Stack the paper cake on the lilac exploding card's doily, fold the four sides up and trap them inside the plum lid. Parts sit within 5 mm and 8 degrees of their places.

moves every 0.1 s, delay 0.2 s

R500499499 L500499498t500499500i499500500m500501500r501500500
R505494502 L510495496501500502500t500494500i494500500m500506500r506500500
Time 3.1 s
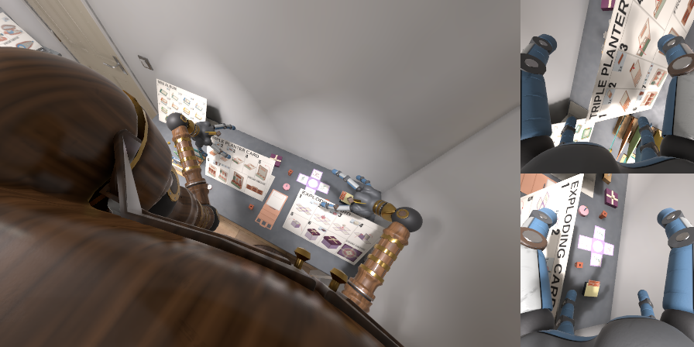C563 R591706337463568563582491557195t500390679i609500679m500609679r391500679e551673212 L439713412541586530553504415195t500610679i610500679m500390679r390500679e446672295

R513487507 L524488493503500506500t500488500i488500500m500512500r512500500
R521488511500499497500 L537484490504500508500t500489500i488500500m500512500r512500500
R527495514499498492500 L545482489503501507500t500492500i489500500m500511500r511500500
R526502514498497489500 L548482489503501506500t500495500i489500500m500511500r511500500
R523505514498496487500 L547483490503501506500t500495500i489500500m500511500r511500500
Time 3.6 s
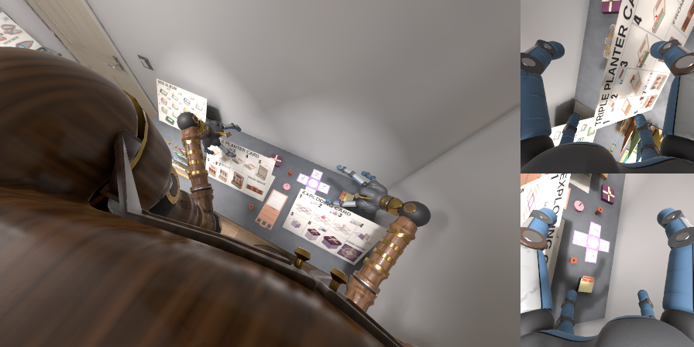C563 R599702342466571562580487558195t500390679i609500679m500609679r391500679e557673220 L453707409533588534552513415172t500596679i595500679m500405679r405500679e449673287

R519505512498496485500 L547484490502501505500t500494500i489500500m500511500r511500500
R517505510497496485500 L548485490502501505500t500492500i489500500m500511500r511500500
R515505508497495486500 L548488490502501504500t500492500i489500500m500511500r512500500
R515504507497495486500 L549490490501501504500t500491500i488500500m500512500r512500500
R514505505497495486500 L550492491501502504500t500491500i488500500m500512500r512500500
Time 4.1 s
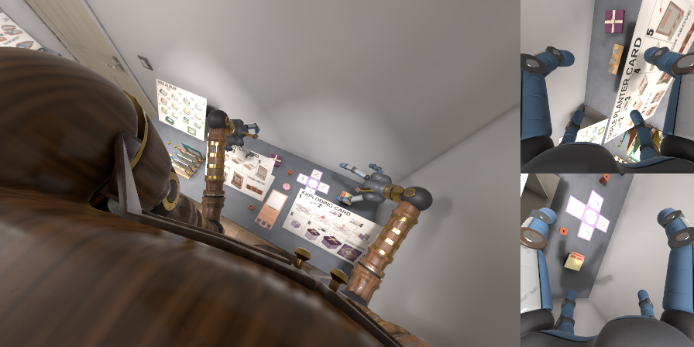C563 R610706349481581556569470566195t500390679i609500679m500609679r391500679e563673228 L480699404524590537549522416143t500585679i578500679m500422679r422500679e451673281

R513505505497495486500 L550494492501502503500t500491500i495500500m500505500r505500500
R511505505496495486500 L550497492500502503500t500491500i496500500m500505500r504500500
R510505504496494487500 L550499491500502502500t500491500
R509504503496494487500 L549502490499502501500t500499499i495500499m500505499r505500499
R509504502496494487500 L548505490499502501500t500491498i482500497m500517497r517500497
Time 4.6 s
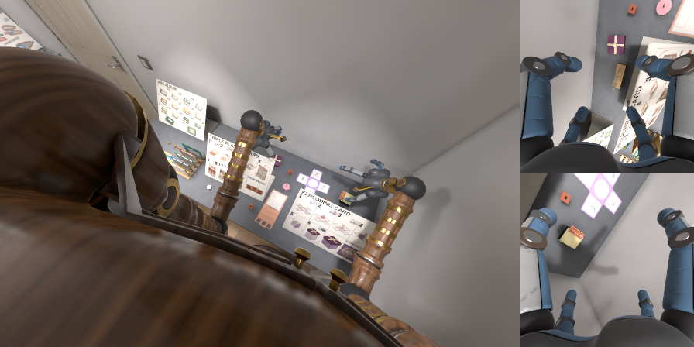C563 R618709352497587549551459576195t500390679i609500679m500609679r391500679e564672232 L507697400518591537545526414117t500570679i567500679m500433679r433500679e454673286

R509504502496493488500 L548508490499503501500t500499500i499500500m500501500r501500500
R509504502496492488500 L547511490498503500500t500490499i493500499m500507499r507500499
R508505501496492488500 L546515489498502499500t500500501i509500501m500491501r492500501
R508505501496492489500 L545517488498502499500m500493501
R508504501496491489500 L543520487498503499500i507500501r493500501
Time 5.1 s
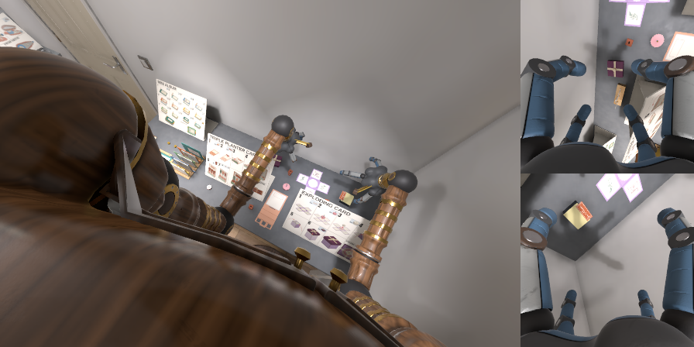C563 R624712353511590543529456585195t500390679i609500679m500609679r391500679e565671234 L534703394518592534541524412101t500562678i559500678m500441678r441500678e459672294

R508505501496490489500 L542522488498503498500
R508505501496490490500 L541524487498502498500
R509504501497489491500 L540525487497502498500
R509505502497489492500 L539526487497502498500
R509506502497488492500 L538527487498503498500
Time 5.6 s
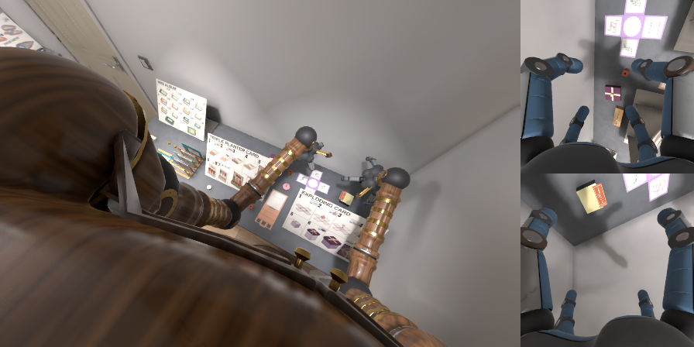C563 R629715354520590539503459591195t500390679i609500679m500609679r391500679e565671236 L558716388520594529538519409111t500565679i565500679m500435679r435500679e466670301

R509505502497487492500 L534527487498503497500
R507504501497488493500 L530526488497502497500
R506503501497488494500 L526524490497502497500
R505503501498487494500 L521523492497502497500e509495513
R503502501499490496500 L512516494498502497500e505496510
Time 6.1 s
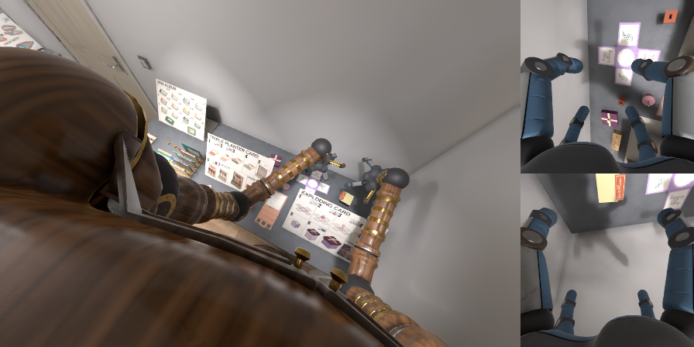C563 R634718355523589539476467591195t500390679i609500679m500609679r391500679e567671238 L577731381524594523535514407111t500565679i565500679m500435679r435500679e473667306

R500500500499496498500 L503506498
hold
hold
hold
hold
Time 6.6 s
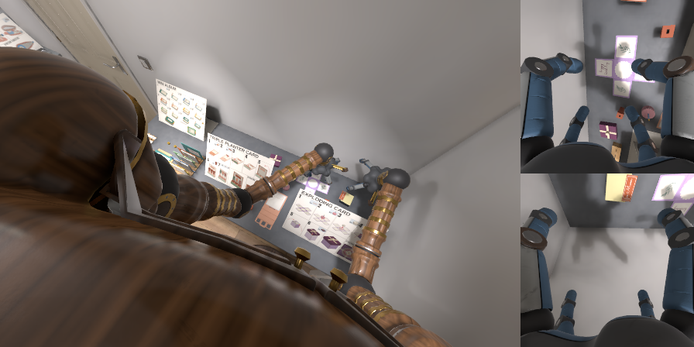C563 R635719356523589540466469589195t500390679i609500679m500609679r391500679e567671238 L580735380526594521533511406111t500565679i565500679m500435679r435500679e474667308

R499499499
L498499500
R498498499
hold
hold
hold
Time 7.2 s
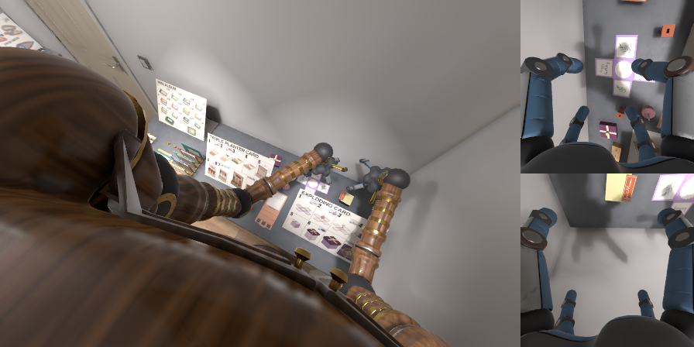C563 R635719356523589540467469589195t500390679i609500679m500609679r391500679e567671237 L580735380526594521533511406111t500565679i565500679m500435679r435500679e474667308

R499502499 L499501499
R499507499e502508502 L499507499e502507503
R499515499e502517502 L499515499e502516503
R500521499e502521502 L499522499e502520503
R500525500e501520502 L499525500e503519503
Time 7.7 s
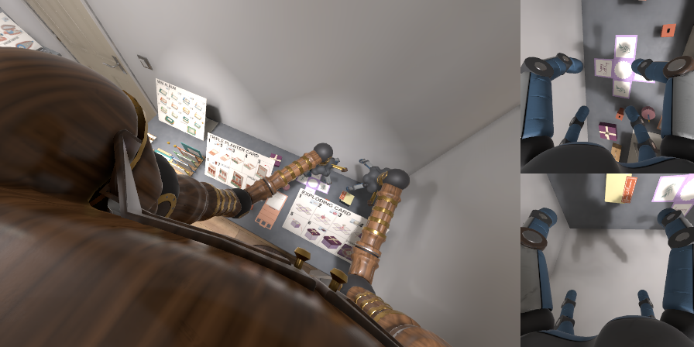C563 R635719356523589540467469589195t500390679i609500679m500609679r391500679e567671238 L580736380526594521533511406111t500565679i565500679m500435679r435500679e474667308

R499523500e501519502 L499523500e503519502
R498518499e501519502 L499518499e502519502
R499518499e502519502 L499518499e502519503
R499519499e502520502 L499519499e502519503
R499518499e502520502 L499518499e502519503
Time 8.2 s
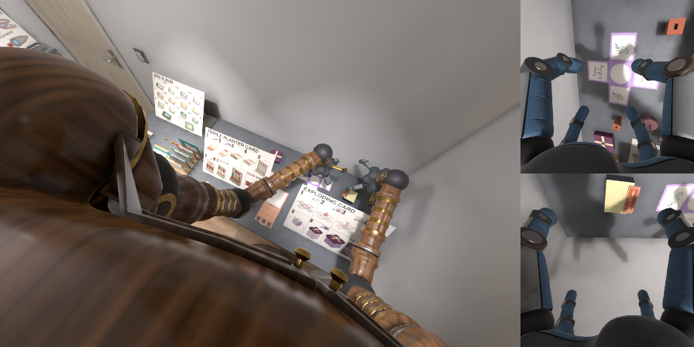C563 R635721356523589540467469589195t500390679i609500679m500609679r391500679e567671237 L580737380526594521533511406111t500565679i565500679m500434679r435500679e474667308

R499518499e501519502 L499518500e502519503
R499517500e501519503 L499517500e502518503
R498512500e502519503 L499512499e502518503
R499504499 Le502510503
hold
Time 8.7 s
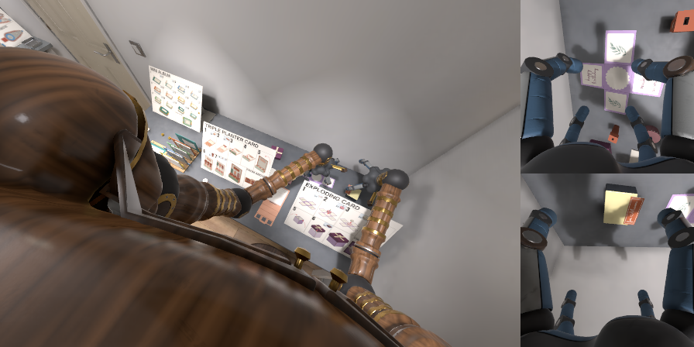C563 R635720356523589540467469589195t500390679i609500679m500609679r391500679e567671237 L580736380527594521533511406111t500565679i565500679m500434679r435500679e474667308

L499499500
hold
hold
Rt500501500
Rt500521508i490501504m500490504r510500504
Rt500560512i469502511m500469511r531502511
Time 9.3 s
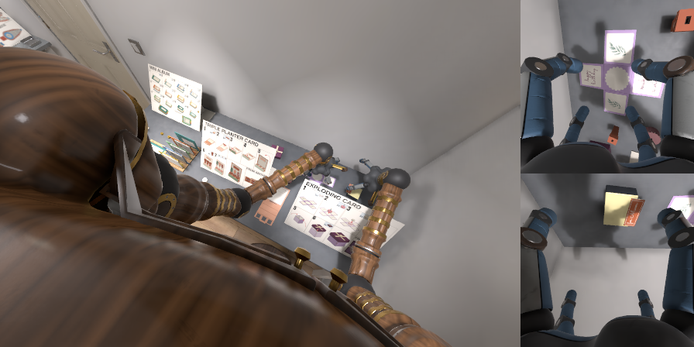C563 R635719356523589540467469589195t500390679i609500679m500609679r391500679e567671238 L580735380527594521533511406111t500565679i565500679m500434679r435500679e474667308

Rt500594501i443504512m499443512r557503512
Rt500610473i433504505m499433505r567503505
Rt500573472i454503501m499454501r546502501
Rt500534481
Rt500509493i496501500m500497500r503500500
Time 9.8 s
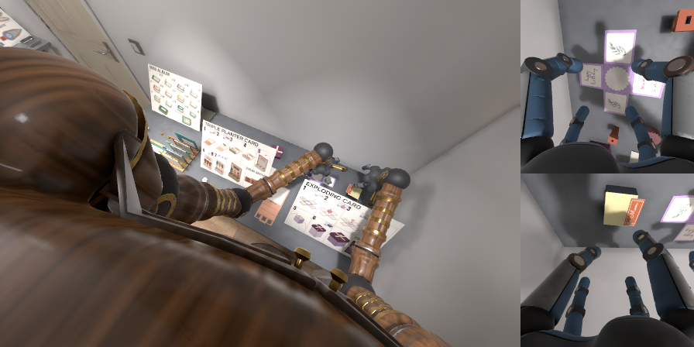C563 R635719356523589540467469589020t500507675i548504691m499547691r453503691e567671238 L580735380526594521533511406111t500565679i565500679m500435679r435500679e474667308

Rt500500499i494499496m500495496r506499496
Rt500492506i492497483m501492483r508498483
Rt500487509i491496459m501491459r509497459 L499499499
Rt500483511i504496450m501503450r496497450
Ri510498466m501503458r489499463
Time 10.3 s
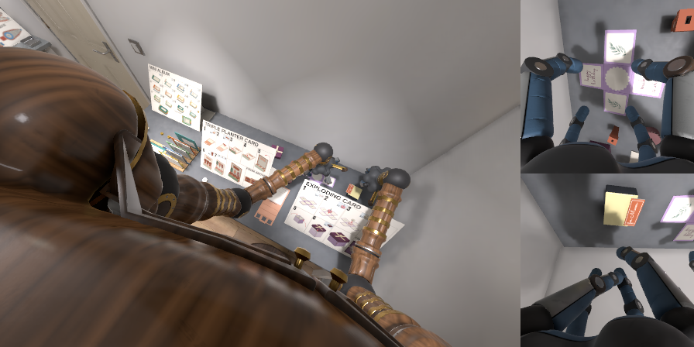C563 R635719356523589540467469589000t500521666i525503679m499529680r475502679e567671238 L580735380526594521533511406111t500565679i565500679m500435679r435500679e474667308

Rt500487509m500498472
Rt500491505i506500497m500503493r494500494
Ri503500496m500502498
Rr499500499 L499500500499500501500
L500503500495500506500
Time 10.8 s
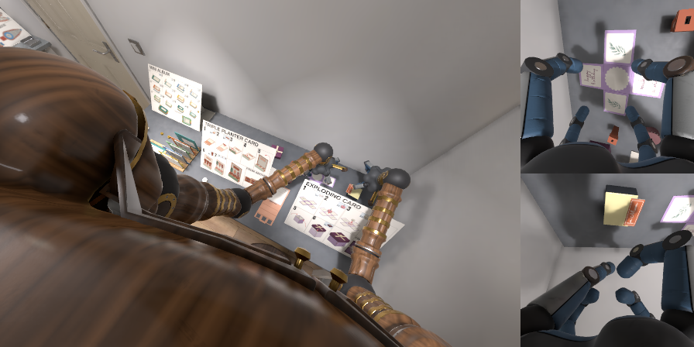C563 R635719356523589540467469589011t500503677i533500636m500533633r466500632e567671238 L580735380526594521533511406111t500565679i565500679m500435679r435500679e474667308

L502507501492500511500
L503510501490501513500
L502513501490501513500
L502517501491500511500
L501519500492500509500
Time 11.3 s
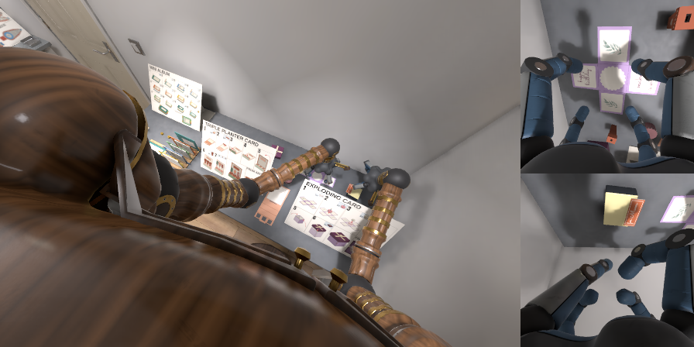C563 R635719356523589540467469589015t500500679i534500632m500534632r466500632e567671238 L581740380511599509531505405111t500565679i565500679m500434679r435500679e486658321

L500518500
L499514500499500501500t500497500i497500500m500503500r503500500
L498509499i496500500m500504500r504500500
L498504500t500489498i484500497m500516497r516500497
L496501501500504499500t500499500i499500500m500501500r501500500
